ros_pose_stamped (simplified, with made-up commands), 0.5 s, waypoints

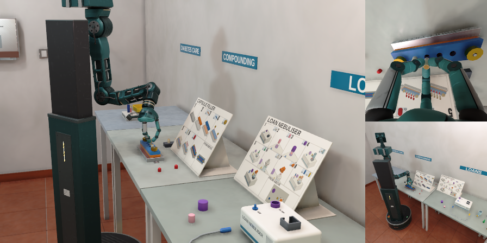R 112 -298 83, 2 -10 -100, 96 27 0, 9, tips 0 -12 152, 12 7 152, -11 6 151. Base. Camera -1369 -1661 655, 76 60 -23, 62 -79 0
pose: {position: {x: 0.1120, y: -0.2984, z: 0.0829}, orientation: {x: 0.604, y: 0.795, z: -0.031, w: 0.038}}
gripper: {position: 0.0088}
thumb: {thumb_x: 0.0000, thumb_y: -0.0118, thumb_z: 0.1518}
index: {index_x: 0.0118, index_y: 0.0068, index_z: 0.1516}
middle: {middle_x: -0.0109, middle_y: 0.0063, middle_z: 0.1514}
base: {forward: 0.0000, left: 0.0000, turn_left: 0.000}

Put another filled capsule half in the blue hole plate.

pose: {position: {x: 0.1121, y: -0.2991, z: 0.0638}, orientation: {x: 0.604, y: 0.796, z: -0.031, w: 0.038}}
gripper: {position: 0.0000}
thumb: {thumb_x: 0.0000, thumb_y: -0.0053, thumb_z: 0.1488}
index: {index_x: 0.0026, index_y: 0.0013, index_z: 0.1465}
middle: {middle_x: -0.0018, middle_y: 0.0008, middle_z: 0.1462}
base: {forward: 0.0002, left: 0.0000, turn_left: 0.000}
